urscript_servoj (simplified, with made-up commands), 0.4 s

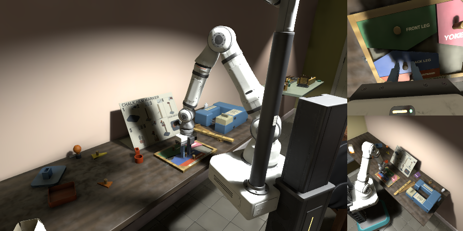R joints -41 27 137 -1 16 25, 329 233 32, 1 0 -100, 29 -96 1, 30. Torso joints 549. Base. Camera -535 676 618, 86 -37 -36, -39 -92 1
servoj([-0.7177, 0.4751, 2.3860, -0.0245, 0.2785, 0.4449])
rq_move(185)
set_torso([0.549])
set_base([0.000, 0.000, 0.0000])

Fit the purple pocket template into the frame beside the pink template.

servoj([-0.6453, 0.3322, 2.3804, -0.0319, 0.4219, 0.3026])
set_base([0.000, 0.000, -0.0001])
